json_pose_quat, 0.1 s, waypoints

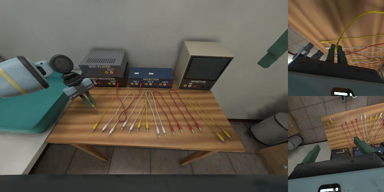R 401 -334 371, 0 0 -100, 0 100 0, 110. L 494 266 84, -27 -31 -91, 77 -64 -1, 10. Base. Head 0 49. Camera 202 0 480, 66 0 -75, 0 -100 0
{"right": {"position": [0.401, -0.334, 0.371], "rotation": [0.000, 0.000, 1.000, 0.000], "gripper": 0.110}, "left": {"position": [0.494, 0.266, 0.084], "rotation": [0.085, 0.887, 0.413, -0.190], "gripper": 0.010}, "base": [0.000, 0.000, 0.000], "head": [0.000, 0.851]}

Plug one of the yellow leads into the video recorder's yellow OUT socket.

{"right": {"position": [0.401, -0.334, 0.372]}, "left": {"position": [0.529, 0.256, 0.086], "rotation": [0.136, 0.730, 0.652, -0.156], "gripper": 0.000}, "head": [-0.004, 0.850]}
